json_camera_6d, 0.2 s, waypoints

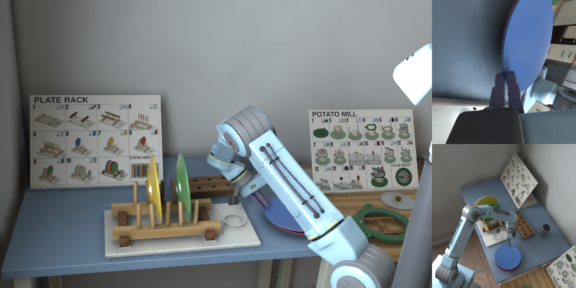R 143 185 1476, 63 76 11, 71 -53 -46, 6. Camera 1638, 6 -91 -40
{"arm": {"position": [0.143, 0.185, 1.476], "rotation": [0.297, -0.373, 0.879, 0.713, -0.526, -0.464], "gripper": 0.006}}

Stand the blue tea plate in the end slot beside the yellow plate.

{"arm": {"position": [0.139, 0.185, 1.477], "rotation": [0.297, -0.373, 0.879, 0.718, -0.519, -0.463], "gripper": 0.001}}
